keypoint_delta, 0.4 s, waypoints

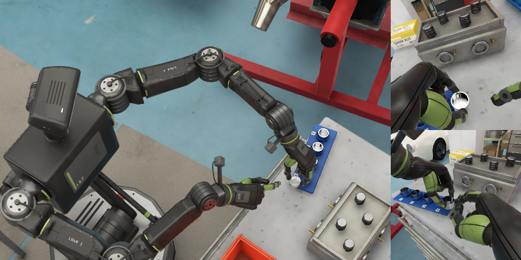R 93 1705 766, 27 75 60, 94 -8 -33, 0, tips 33 78 95, 29 109 121, 6 40 64, -10 38 59, -22 38 54. L 213 1733 787, -16 95 -28, -89 -2 46, 16, tips 15 -25 124, 16 -68 125, 7 -44 68, -9 -41 60, -21 -40 54. Camera 2719, -5 87 49, 100 5 0

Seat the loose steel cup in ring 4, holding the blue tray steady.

R533527514498502498498503498t500500500i500500500m500500500r500500500l500500501 L532501540494479449468478462t501490498i501511497m500500496r500499497l500499497
